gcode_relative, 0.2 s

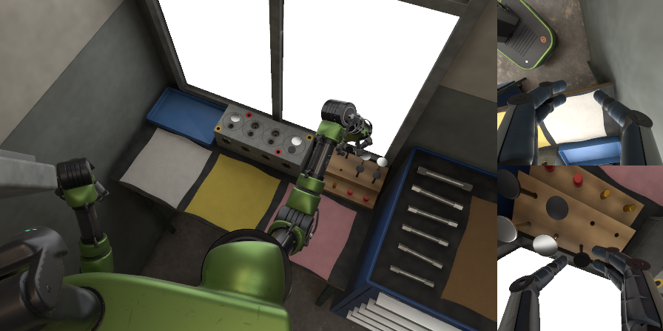R 556 -556 112, 0 0 -100, 1 100 0, 35, tips 0 -27 145, 12 26 147, -12 26 147. L 469 268 164, 0 0 -100, 76 64 0, 40, tips 0 29 146, 12 -28 147, -12 -28 147. Base. Camera -28 -263 1247, 44 4 -90, -6 -100 -7

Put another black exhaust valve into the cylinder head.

T1 G91 G1 X0.0 Y0.0 Z0.0 A0.0 B0.0 C0.0 S25.4
T1 M100 (thumb) 0.0 5.1 0.1
T1 M100 (index) 0.0 -5.1 0.1
T1 M100 (middle) 0.0 -6.1 0.1
T2 G91 G1 X0.0 Y0.0 Z0.0 A0.0 B0.0 C0.0 S39.8
